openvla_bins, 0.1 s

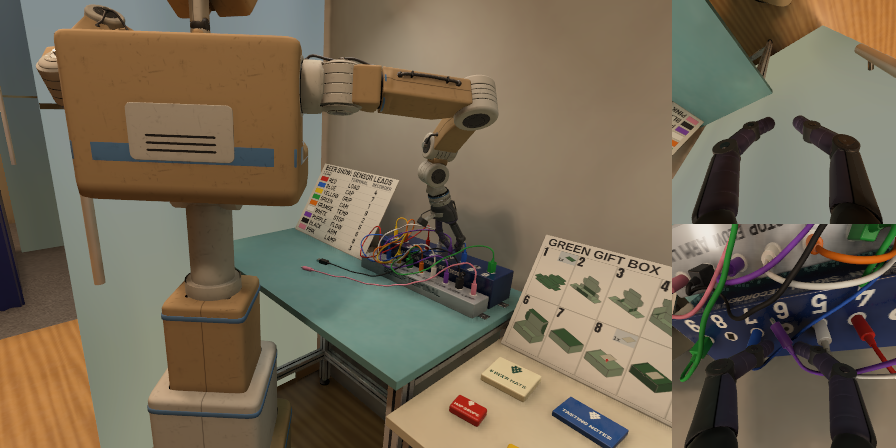R 341 65 1156, 34 86 39, -41 -24 88, 22, tips 0 -20 146, 0 18 146. L -470 -153 1196, -12 80 59, -97 3 -24, 20, tips 0 18 146, 0 -18 147. Base. Camera 1352, 3 -96 -29

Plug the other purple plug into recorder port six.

127 128 128 117 108 132 57 128 128 128 128 129 128 128 128 128 128 128 128 42 128 128 128 128 128 128 128 128 128
